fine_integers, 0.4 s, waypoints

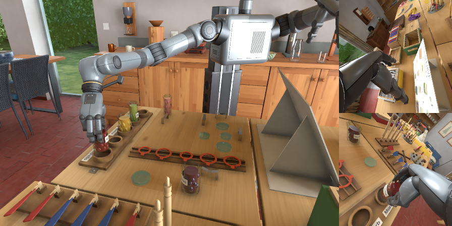R 487 -745 105, -1 0 -100, 99 -17 -1, 45, tips 17 14 124, 26 75 124, 6 75 124, -13 42 57. L 589 -45 384, 0 0 -100, -100 0 0, 96, tips 17 13 122, 29 -106 123, 6 -107 125, -18 -107 121. Base. Camera 1136 -672 458, -88 22 -41, 25 97 0
48711,-74523,10503,-23985,-20209,61,4465,1688,1396,12362,2613,7532,12443,560,7491,12442,-1349,4219,5708,58883,-4468,38407,-22216,22208,-1,9600,1685,1264,12196,2906,-10599,12349,560,-10691,12459,-1799,-10702,12099,0,0,0

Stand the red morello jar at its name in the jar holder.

48584,-74540,8044,-24036,-20250,-22,2985,1872,3490,12045,2515,6459,12255,560,6427,12147,-1325,4139,5752,58857,-4442,38419,-22217,22209,-12,9600,1684,1264,12196,2906,-10599,12349,560,-10691,12459,-1799,-10702,12099,-18,0,3
